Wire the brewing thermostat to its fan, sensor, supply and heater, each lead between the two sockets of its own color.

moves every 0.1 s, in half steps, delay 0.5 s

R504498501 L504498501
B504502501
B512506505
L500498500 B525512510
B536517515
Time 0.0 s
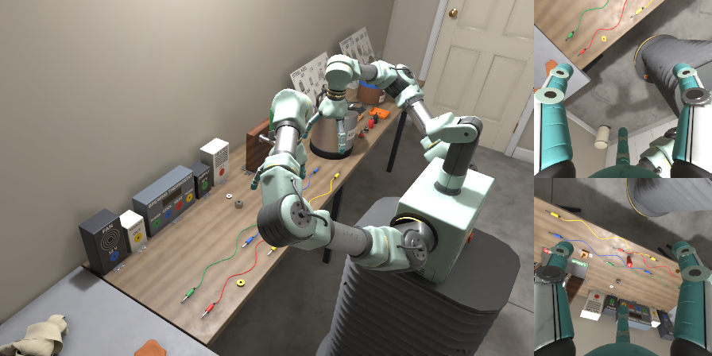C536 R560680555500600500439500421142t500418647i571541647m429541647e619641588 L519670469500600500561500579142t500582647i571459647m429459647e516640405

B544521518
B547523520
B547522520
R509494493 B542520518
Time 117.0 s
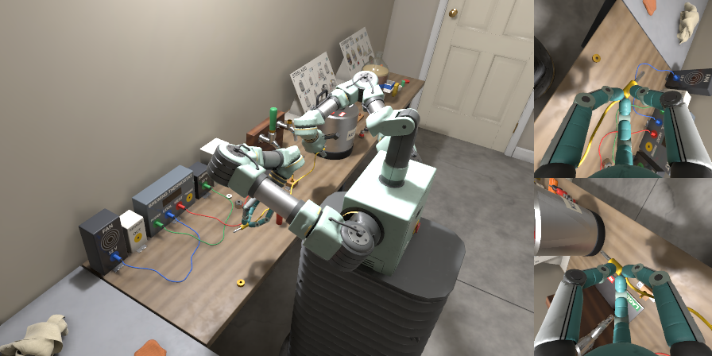C536 R560727606535576554459564435009t500480647i509502645m492501645e597657611 L492727498449577461438436454009t500520646i509498644m491498644e482656474

R361508436500452502500 L392506492499538504500
R363510434500454502500 L395508494500536502500
R363512432502454502500 L401512497500536502500
R365514433502454502500 L405516500500536502500
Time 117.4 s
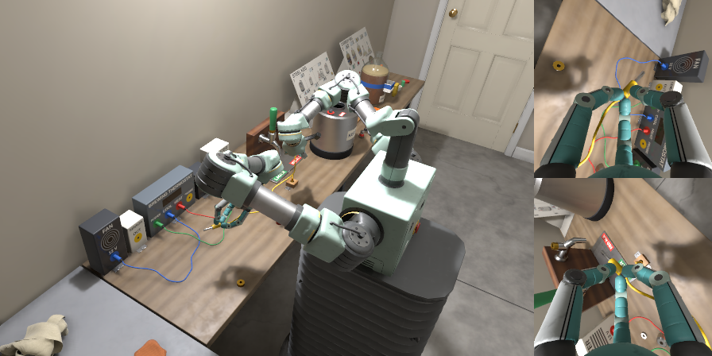C536 R537725599520576562478565428009t500480647i509502645m492501645e579655603 L472725494441576473431435468009t500520646i509498644m491498644e477650456

R365520433502454500500 L408520503499538504500
R367524433502452500500 L410524505499538504500
R370530431500452500500 L414528508501540504500
R372532432500450502500 L415532508502540502500
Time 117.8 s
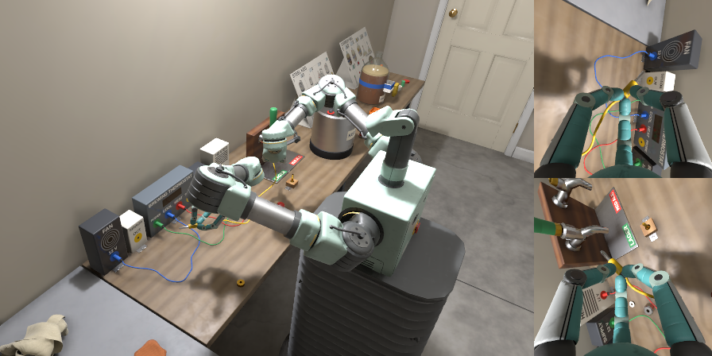C536 R514727590504576565496565424009t500480647i509502645m492501645e564656595 L454727494436576485426434484009t500520646i509498644m491498644e474652443

R376540432500446502500e445544444 L421540511502542502500
R379548435502442502500e452550449 L425548514502546502500
R385560438501438504500e460562461 L431560515502550502500
R394574444501436504500e470578475 L438572516501552504500
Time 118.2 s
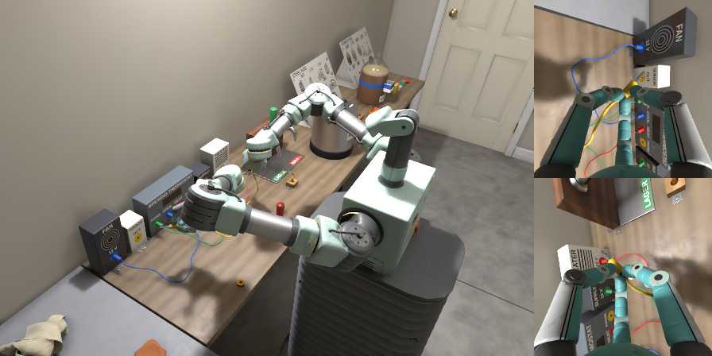C536 R492730579488575565515566427009t500480647i509502645m492501645e551660585 L439730495434575498425434499009t500520646i509498644m491498644e472657433

R409584452501434504500 L448582518501552504500
R427592461502438502500 L459590517501550504500
R448590473500446502500 L471590513502542502500
R464582484500460502500 L482582511502532502500
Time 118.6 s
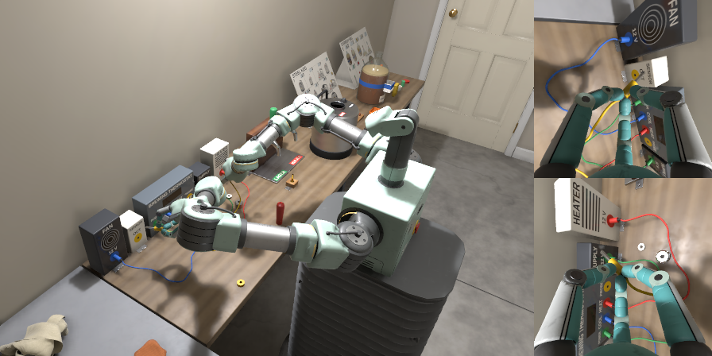C536 R471737569470575559535566434009t500480647i509502645m492501645e542666576 L426737497435574514427433516009t500520646i509498644m491498644e470665425

R481564493500474502500 L491562507502520500500
R492544497 L497542506
R498524500 L500522502
hold
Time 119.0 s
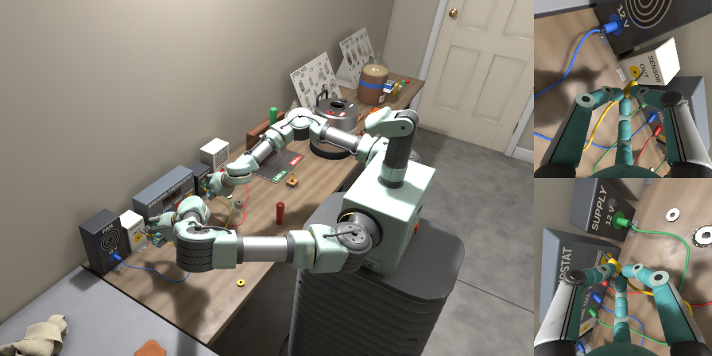C536 R456750561451574546555567450009t500480647i509501645m492501645e538678573 L418750501440573531435432534009t500520646i509498644m491498644e468676420

hold
hold
hold
hold
